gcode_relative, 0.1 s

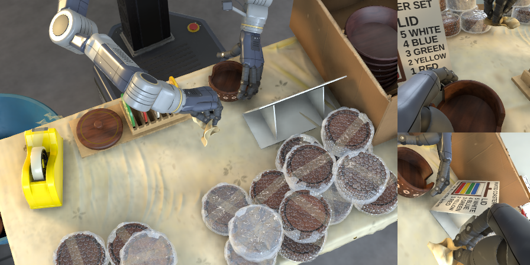R 663 -138 117, 28 18 -94, -9 98 16, 0, tips 14 43 124, 25 52 126, 7 53 128, -10 44 55, -22 42 51. L 519 -1 31, -5 -57 -82, -99 10 -1, 96, tips 15 28 114, 21 -121 114, 4 -123 115, -12 -122 112, -28 -115 94. Camera 1364 -508 1408, -46 22 -86, 46 89 -2

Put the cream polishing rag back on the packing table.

T1 G91 G1 X13.7 Y-16.5 Z-4.7 A-1.3 B-3.1 C0.1 S0.0
T2 G91 G1 X0.5 Y-2.2 Z-1.1 A6.7 B-0.7 C-0.7 S96.0
